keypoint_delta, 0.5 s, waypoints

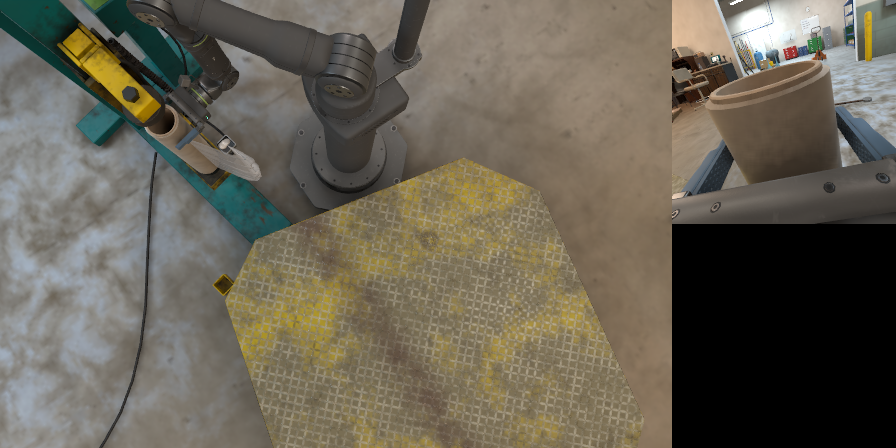R -490 1490 412, -70 0 -72, -72 1 70, 110. Camera 2232, -1 99 10, 100 1 0

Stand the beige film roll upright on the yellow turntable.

R498499497471501528529501473
